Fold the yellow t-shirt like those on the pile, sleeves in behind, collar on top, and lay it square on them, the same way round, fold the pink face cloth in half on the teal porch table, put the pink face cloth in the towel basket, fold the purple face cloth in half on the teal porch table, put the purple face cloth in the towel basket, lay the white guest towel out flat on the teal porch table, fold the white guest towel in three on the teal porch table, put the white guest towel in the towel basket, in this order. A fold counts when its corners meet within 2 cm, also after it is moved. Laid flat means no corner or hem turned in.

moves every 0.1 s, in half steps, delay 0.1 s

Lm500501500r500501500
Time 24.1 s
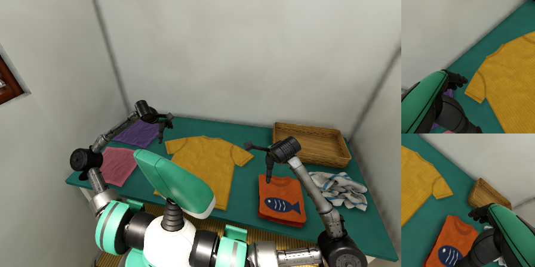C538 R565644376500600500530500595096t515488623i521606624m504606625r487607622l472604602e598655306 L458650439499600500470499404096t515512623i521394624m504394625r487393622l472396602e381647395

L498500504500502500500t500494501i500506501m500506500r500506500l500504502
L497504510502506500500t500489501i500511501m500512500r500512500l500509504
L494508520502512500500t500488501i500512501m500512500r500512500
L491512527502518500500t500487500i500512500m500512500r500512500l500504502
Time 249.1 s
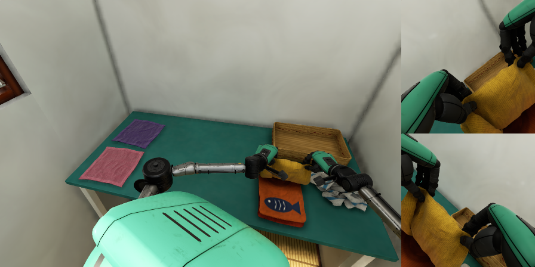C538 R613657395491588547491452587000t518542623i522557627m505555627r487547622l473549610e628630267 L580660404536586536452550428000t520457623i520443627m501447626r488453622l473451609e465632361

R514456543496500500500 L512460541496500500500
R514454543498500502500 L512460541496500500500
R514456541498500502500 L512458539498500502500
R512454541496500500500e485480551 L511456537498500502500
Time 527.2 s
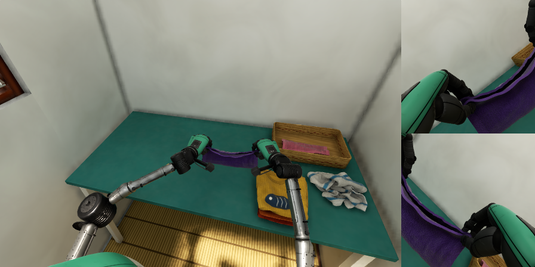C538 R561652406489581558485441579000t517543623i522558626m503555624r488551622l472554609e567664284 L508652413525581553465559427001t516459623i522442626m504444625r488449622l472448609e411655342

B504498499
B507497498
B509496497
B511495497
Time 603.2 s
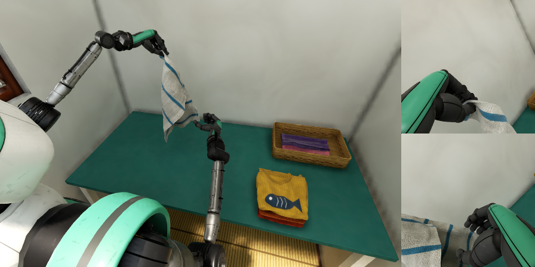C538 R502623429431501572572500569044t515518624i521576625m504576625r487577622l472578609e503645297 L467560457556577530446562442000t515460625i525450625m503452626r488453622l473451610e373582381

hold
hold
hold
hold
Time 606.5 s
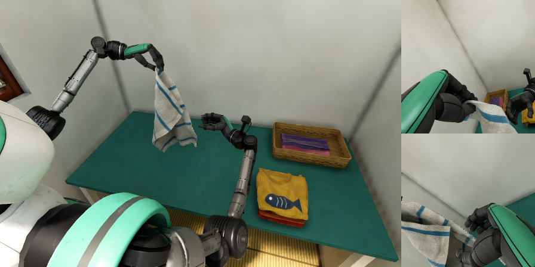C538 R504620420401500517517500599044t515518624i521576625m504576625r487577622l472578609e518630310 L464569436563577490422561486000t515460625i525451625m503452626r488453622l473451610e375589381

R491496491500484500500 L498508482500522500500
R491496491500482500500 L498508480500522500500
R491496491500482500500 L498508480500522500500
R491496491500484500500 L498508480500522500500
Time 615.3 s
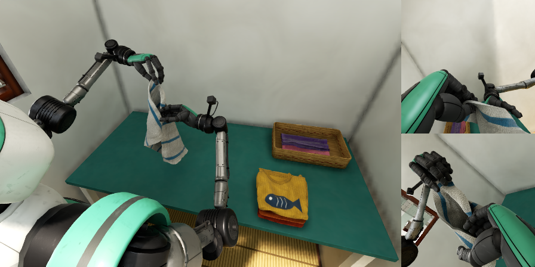C538 R467602407402500479479500598034t515522624i521571625m504571625r488572622l472574609e512631314 L463575423551577461425562524000t515460625i525451625m503452626r488453622l473451610e388580380

hold
hold
hold
hold
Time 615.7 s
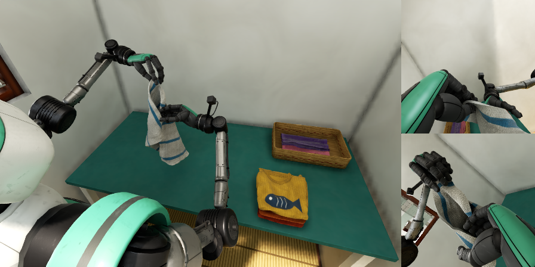C538 R467602407402500479479500598034t515522624i521571625m504571625r488572622l472574609e512631314 L463575423551577461425562524000t515460625i525451625m503452626r488453622l473451610e388580380

hold
hold
hold
hold
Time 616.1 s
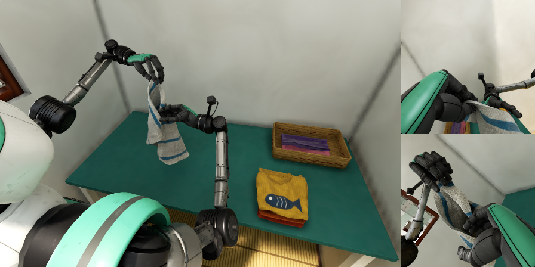C538 R467602407402500479479500598034t515522624i521571625m504571625r488572622l472574609e512631314 L463575423551577461425562524000t515460625i525451625m503452626r488453622l473451610e388580380

hold
hold
hold
hold
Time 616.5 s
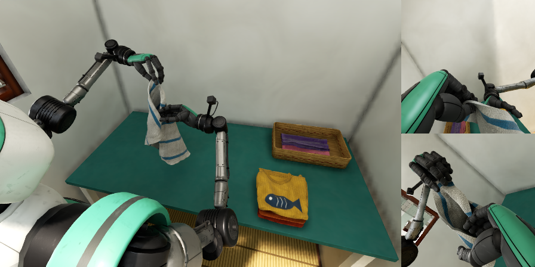C538 R467602407402500479479500598034t515522624i521571625m504571625r488572622l472574609e512631314 L463575423551577461425562524000t515460625i525451625m503452626r488453622l473451610e388580380

hold
hold
hold
hold
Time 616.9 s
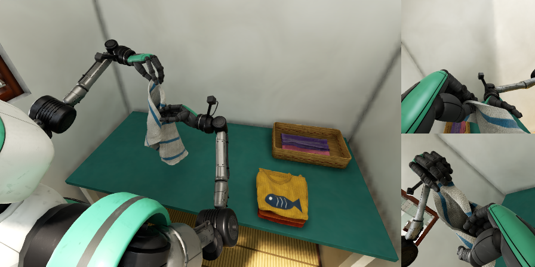C538 R467602407402500479479500598034t515522624i521571625m504571625r488572622l472574609e512631314 L463575423551577461425562524000t515460625i525451625m503452626r488453622l473451610e388580380

hold
hold
R500502500t500501500i500499500m500499500r500498500l500499500
R500508500r500494500l500494500
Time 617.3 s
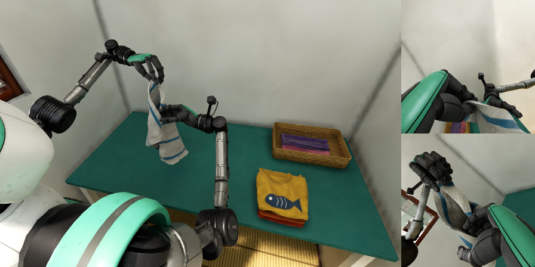C538 R467602407402500479479500598034t515523624i521571625m504571625r488572622l472574609e512631314 L463575423551577461425562524000t515460625i525451625m503452626r488453622l473451610e388580380

R500512500t501509498i500496499m500498499
R500514500t500499500i500500501m500501500r500499500l500498500
R500518500t500507499i500496500m500498500r500498500l500498500
R500522500t499498501i500499500m500499500r500501500l501500500
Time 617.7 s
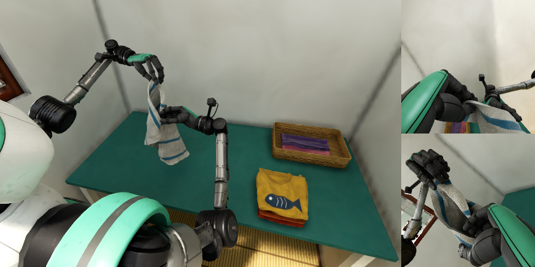C538 R467605407402500479479500598029t515526623i521570626m504570625r487567622l472569609e511632313 L463575423551577461425562524000t515460625i525451625m503452626r488453622l473451610e388580380

R500524500500498500500i500498499m500500501r500498500l500498500
R500524500t501507499i500494499m500498500r500497500l500497500
R500524500t500500501i500501500m500501500r500499500l500499500
R502522500t501508498i500497499m500497499r500498500l500498500
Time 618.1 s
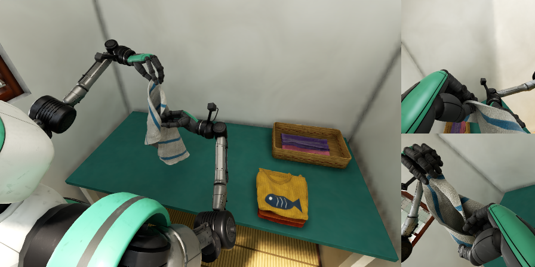C538 R467610407402500478478500598022t516530623i521564625m504569625r488565622l472566609e510633313 L463575423551577461425562524000t515460625i525451625m503452626r488453622l473451610e388580380

R504520502t499497501i500502501m500498500r500502500l500503500
R504516502r500502500
R502512502
R502508500
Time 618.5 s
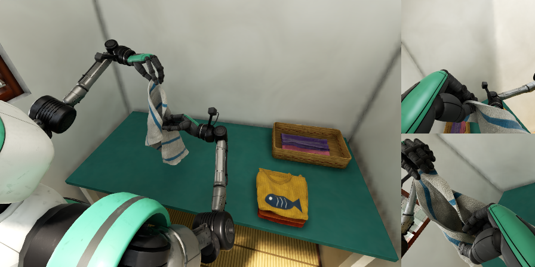C538 R467614408402500478478500598023t515529624i521566625m504567625r487566622l472569609e510634313 L463575423551577461425562524000t515460625i525451625m503452626r488453622l473451610e388580380

Rt500499500
hold
R500500500
hold
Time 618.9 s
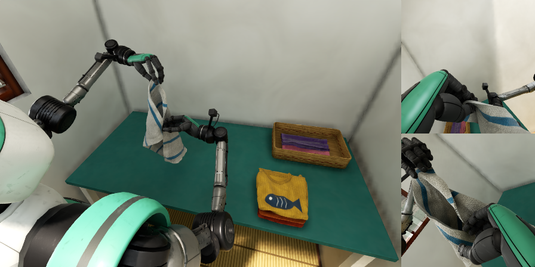C538 R468615408402500478478500598024t515527624i521566626m504567625r487567622l472569609e510634313 L463575423551577461425562524000t515460625i525451625m503452626r488453622l473451610e388580380

hold
hold
hold
hold
